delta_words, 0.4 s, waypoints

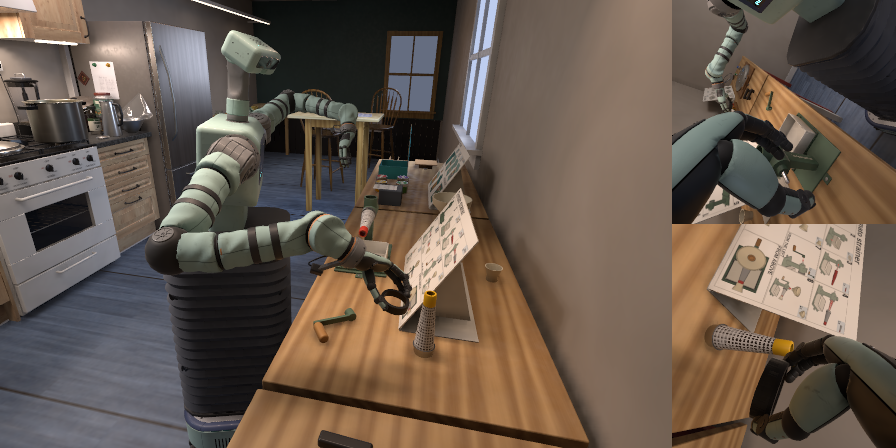R 127 423 648, 46 73 -51, 75 -2 66, 51, tips 13 9 104, 20 75 105, 5 70 105. L 53 326 1439, 23 97 -6, 28 0 96, 45, tips 13 -10 104, 20 -68 106, 6 -68 105. Base. Camera 598, 1 37 93, 100 -2 0

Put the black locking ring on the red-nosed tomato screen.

R left 19 up 11 away 35 tipaway 6 cw 16 tipleft 2 close 15t501512499i498490500m501497499 L right 1 open 1t500501500i500500500 B500500500
